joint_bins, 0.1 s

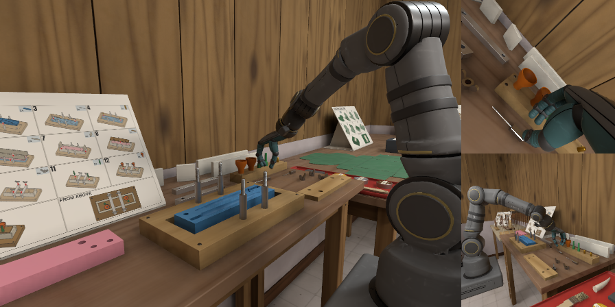R joints 9 9 -24 108 40 32 -58, 490 -192 56, 6 -4 -100, 100 -5 7, 17, tips 13 25 104, 20 54 105, 6 55 106. Torso joints 416. Base. Camera 31 473 238, 67 -72 -18, -74 -68 -1

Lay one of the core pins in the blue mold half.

129 129 128 128 130 128 126 56 128 128 128 128 128 128 128 128 128 128 128 128 128
